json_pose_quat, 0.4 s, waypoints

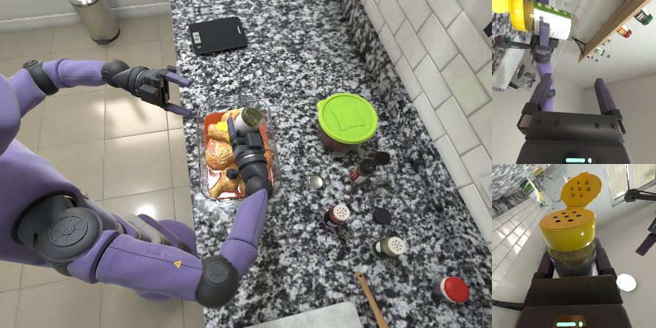R 442 -220 242, 68 73 0, -68 63 38, 53. L 379 -111 328, 21 -98 0, 33 7 94, 68. Camera 141 -431 828, 34 22 -92, 57 -82 1
{"right": {"position": [0.442, -0.220, 0.242], "rotation": [0.581, -0.151, 0.691, 0.402], "gripper": 0.053}, "left": {"position": [0.379, -0.111, 0.328], "rotation": [0.706, 0.679, 0.194, -0.049], "gripper": 0.068}}

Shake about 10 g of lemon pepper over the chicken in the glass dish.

{"right": {"position": [0.452, -0.207, 0.250], "rotation": [0.582, -0.152, 0.690, 0.404], "gripper": 0.044}}
